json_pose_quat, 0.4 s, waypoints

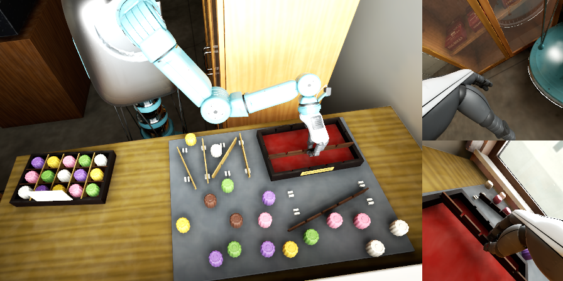R 433 -586 880, -4 -2 -100, -15 -99 2, 0, tips 15 40 125, 21 55 126, 4 54 126. L 41 350 505, -34 0 -94, -94 0 34, 96, tips 15 12 123, 21 -106 124, 4 -106 125. Base. Camera -28 -929 1642, 19 56 -81, 91 -40 -6
{"right": {"position": [0.433, -0.586, 0.880], "rotation": [0.011, 0.997, -0.075, -0.022], "gripper": 0.000, "thumb": [0.015, 0.040, 0.125], "index": [0.021, 0.055, 0.126], "middle": [0.004, 0.054, 0.126]}, "left": {"position": [0.041, 0.350, 0.505], "rotation": [0.122, 0.697, -0.695, -0.123], "gripper": 0.096, "thumb": [0.015, 0.012, 0.123], "index": [0.021, -0.106, 0.124], "middle": [0.004, -0.106, 0.125]}, "base": [0.000, 0.000, 0.000]}

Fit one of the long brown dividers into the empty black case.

{"right": {"position": [0.436, -0.587, 0.871], "rotation": [0.013, 0.997, -0.075, -0.017], "thumb": [0.014, 0.046, 0.123], "index": [0.021, 0.050, 0.124], "middle": [0.004, 0.052, 0.124]}}
